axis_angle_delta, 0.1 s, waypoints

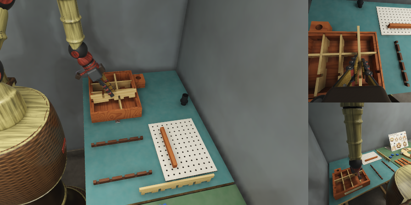R 388 317 971, 46 -5 -88, 9 -99 11, 8. Base. Camera 432 -581 1743, 15 72 -68, 99 -14 8

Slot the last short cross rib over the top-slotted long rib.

position: 0.1 0.0 -1.2; rotation: -0.05 1.00 0.07 4.1; gripper: 0.0
base: 0.0 0.0 0.0
